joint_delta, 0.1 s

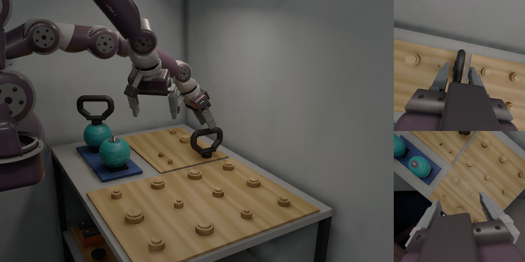R joints -12 -4 41 102 36 26 -69, 430 -55 281, 27 32 -91, 76 -64 0, 94. L joints -3 66 20 34 -3 30 6, 729 162 140, 50 0 -87, 2 -100 1, 48. Torso joints 798. Base. Camera 23 -967 579, 48 81 -33, 86 -50 1

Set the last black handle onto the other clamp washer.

L499528499489494483500500 B500500500
